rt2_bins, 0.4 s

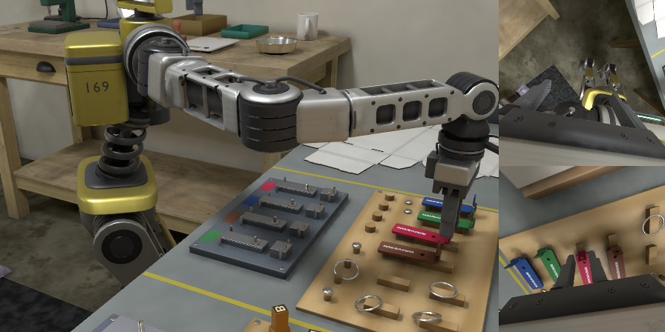R 447 -526 43, 0 0 -100, -72 -69 0, 26. L 180 214 303, 0 0 -100, 0 -100 0, 110. Base. Camera -52 -1162 457, 24 89 -39, 96 -26 0

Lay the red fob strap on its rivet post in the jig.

0 129 128 123 128 128 128 195 128 128 128 128 128 128 0 128 128 128
